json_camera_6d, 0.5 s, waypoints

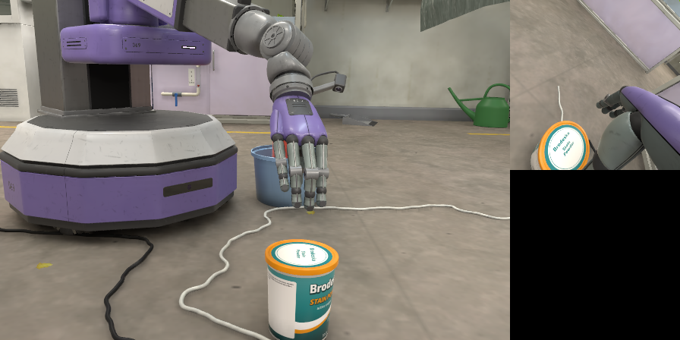R 75 28 638, -2 97 23, 13 23 -96, 93, tips 15 -11 121, 21 105 118, 4 106 122, -13 107 118, -29 102 98. Camera 402, 2 -97 -23
{"arm": {"position": [0.075, 0.028, 0.638], "rotation": [0.992, -0.012, 0.126, 0.125, 0.231, -0.965], "gripper": 0.093, "thumb": [0.015, -0.011, 0.121], "index": [0.021, 0.105, 0.118], "middle": [0.004, 0.106, 0.122], "ring": [-0.013, 0.107, 0.118], "little": [-0.029, 0.102, 0.098]}}

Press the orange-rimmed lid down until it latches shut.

{"arm": {"position": [0.076, 0.003, 0.633], "rotation": [0.992, -0.011, 0.127, 0.126, 0.231, -0.965], "gripper": 0.093, "thumb": [0.015, -0.020, 0.116], "index": [0.021, 0.114, 0.113], "middle": [0.004, 0.115, 0.117], "ring": [-0.013, 0.116, 0.114], "little": [-0.029, 0.110, 0.092]}}
